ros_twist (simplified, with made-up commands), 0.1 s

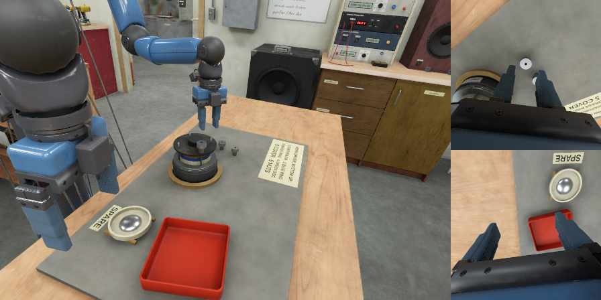R 438 -465 1029, 0 0 -100, 0 100 0, 94. L 493 25 943, 0 -1 -100, 79 61 0, 36. Base. Camera 655 -673 1287, -12 84 -52, 98 18 7

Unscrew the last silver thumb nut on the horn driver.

right_twist: {linear: {x: 0.000, y: 0.000, z: 0.000}, angular: {x: 0.00, y: 0.00, z: 0.00}}
right_gripper: {position: 0.094}
left_twist: {linear: {x: 0.011, y: -0.083, z: 0.164}, angular: {x: -0.01, y: -0.01, z: -2.14}}
left_gripper: {position: 0.036}
cmd_vel: {linear: {x: 0.000, y: 0.000}, angular: {z: 0.00}}
